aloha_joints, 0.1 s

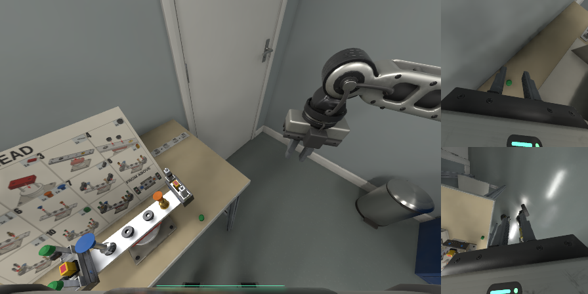R joints 88 56 -85 124 -89 94 83, 361 -201 1051, 0 0 -100, -26 -96 0, 24. L joints 15 102 -73 75 23 37 -116, 330 633 936, 70 -15 -69, -21 -98 0, 34. Torso joints 490. Base. Head 0 49. Camera 118 0 1360, 66 0 -75, 0 -100 0
[0.261, 1.779, -1.269, 1.304, 0.409, 0.646, -2.024, 0.31, 1.543, 0.979, -1.478, 2.158, -1.546, 1.639, 1.446, 0.22, 0.490, 0.000, 0.000, 0.000, 0.000, 0.851]

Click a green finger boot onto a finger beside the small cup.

[0.190, 1.786, -1.220, 1.305, 0.450, 0.653, -2.049, 0.31, 1.544, 0.979, -1.477, 2.158, -1.545, 1.640, 1.446, 0.22, 0.490, 0.000, 0.000, 0.000, 0.000, 0.850]
